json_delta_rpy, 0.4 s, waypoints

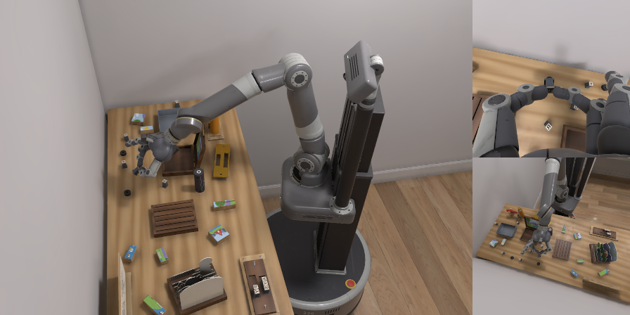R 696 162 140, 68 18 -71, 36 -93 11, 8, tips 0 -18 158, 30 106 171, 0 13 160, -30 106 171. Base. Camera 254 1374 1433, 5 -71 -71, -100 -8 1

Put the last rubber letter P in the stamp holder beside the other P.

{"arm": {"position": {"x": -31.9, "y": 67.1, "z": 5.3}, "rotation": {"roll": -16.6, "pitch": -5.2, "yaw": 23.3}, "grip": 0.00, "thumb": {"thumb_x": 0.0, "thumb_y": 3.2, "thumb_z": -1.7}, "index": {"index_x": 0.0, "index_y": -0.7, "index_z": 0.2}, "middle": {"middle_x": 0.0, "middle_y": -4.7, "middle_z": -2.1}, "ring": {"ring_x": 0.0, "ring_y": -0.1, "ring_z": 0.1}}}
